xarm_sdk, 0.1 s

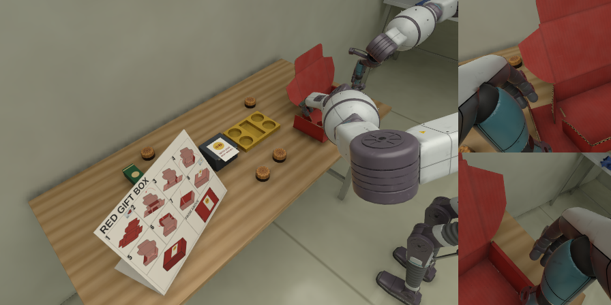R 644 -105 921, 8 10 -99, 41 -91 -6, 46, tips 21 25 153, 30 91 155, 6 91 155. L 630 204 919, 4 -35 -93, -100 2 -5, 70, tips 21 -13 153, 30 -103 155, 6 -104 154. Base. Camera 188 1099 1697, 52 -46 -72, -69 -72 -4
right.set_servo_cartesian([644.1, -104.9, 921.4, -176.6, -6.5, 23.9])
right.set_gripper_position(326)
right.move_thumb(21.3, 25.1, 153.2)
right.move_index(29.7, 91.3, 154.6)
right.move_middle(5.8, 91.1, 154.5)
left.set_servo_cartesian([629.9, 204.4, 919.2, -176.7, -20.6, -92.0])
left.set_gripper_position(502)
left.move_thumb(21.3, -12.7, 153.2)
left.move_index(30.2, -103.3, 154.6)
left.move_middle(5.9, -103.5, 154.3)
base.move(0.0, 0.0, 0.0)

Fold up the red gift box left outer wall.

right.set_servo_cartesian([637.1, -101.0, 925.4, -177.4, -7.1, 32.0])
right.move_thumb(21.5, 24.8, 153.2)
right.move_middle(5.8, 91.3, 154.6)
left.set_servo_cartesian([630.5, 211.0, 924.0, -177.2, -18.5, -81.9])
left.set_gripper_position(507)
left.move_thumb(21.4, -12.3, 153.2)
left.move_index(30.2, -103.1, 154.6)
left.move_middle(5.9, -103.3, 154.4)
